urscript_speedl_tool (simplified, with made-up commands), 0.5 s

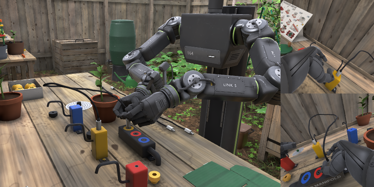R -34 315 708, 5 47 -88, -100 0 -6, 11, tips 15 23 90, 15 56 92, 5 37 61, -9 34 54, -18 33 48. L -40 249 595, -89 41 18, 20 0 98, 14, tips 14 -21 91, 14 -58 92, 5 -36 63, -8 -34 55, -18 -33 50. Base. Camera 391, 1 31 95, 100 -2 0

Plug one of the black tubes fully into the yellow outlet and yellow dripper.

right: speedl(in_tool([-0.002, -0.001, 0.004, 0.01, 0.00, 0.02]), a=5)
right: rq_move(249)
right: set_thumb([0.000, 0.010, 0.000])
right: set_index([0.002, -0.017, 0.000])
right: set_middle([0.000, 0.000, 0.002])
right: set_ring([0.000, 0.000, 0.002])
right: set_little([0.001, -0.001, 0.004])
left: speedl(in_tool([0.000, 0.000, 0.000, 0.00, 0.00, 0.00]), a=5)
left: rq_move(211)
left: set_thumb([0.000, 0.000, 0.000])
left: set_index([0.000, 0.000, 0.000])
left: set_middle([0.000, 0.000, 0.000])
left: set_ring([0.000, 0.000, 0.000])
left: set_little([0.000, 0.000, 0.000])
set_base([0.000, 0.000, 0.000])
